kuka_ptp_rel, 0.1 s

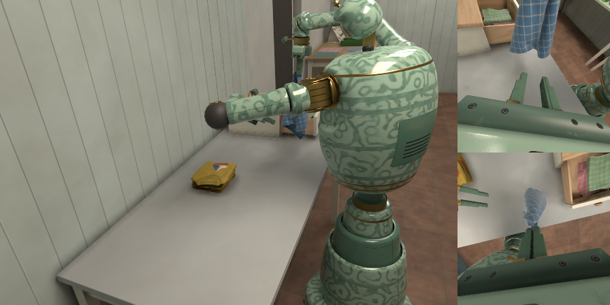R joints 129 16 -100 90 150 -103 70, 456 -25 1186, 7 5 -100, 56 -83 0, 2. L joints 82 67 -90 113 141 -49 -53, 436 159 1007, 8 -82 -57, -100 -8 -2, 26. Torso joints 343. Base. Camera -762 970 1558, 81 -40 -43, -48 -87 -9

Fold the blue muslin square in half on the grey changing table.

R: PTP_REL {A1 0.69, A2 -0.31, A3 -0.87, A4 -0.12, A5 0.32, A6 0.56, A7 2.47}
R: GRIP(5.2)
L: PTP_REL {A1 -0.29, A2 0.20, A3 -0.07, A4 0.33, A5 -0.31, A6 0.68, A7 0.05}
